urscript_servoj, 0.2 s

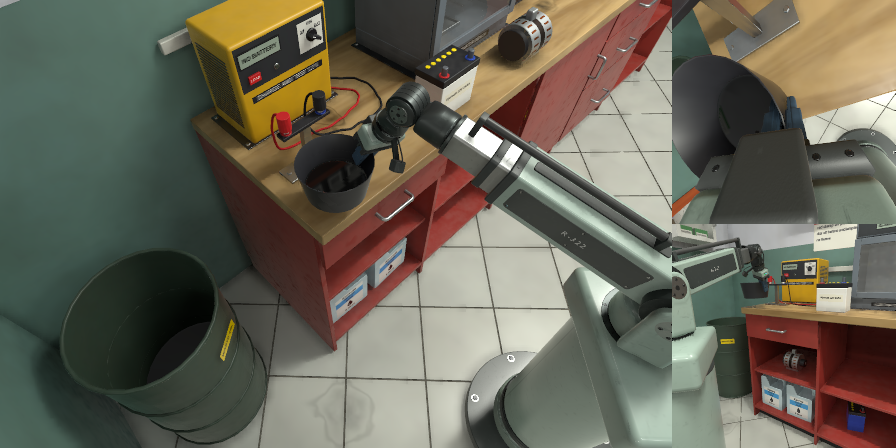R joints 33 106 17 61 1 -77 28, 608 -356 974, 42 -25 -87, -82 -52 -24, 10. Camera 590 361 1682, 8 -59 -80, -100 -5 -6
servoj([0.5728, 1.8580, 0.017, 0.061, 0.0138, -1.3452, 0.4840])
rq_move(229)

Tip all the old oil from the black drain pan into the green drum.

servoj([0.5066, 1.8449, 0.032, 0.075, 0.0406, -1.3303, 0.4480])
rq_move(255)
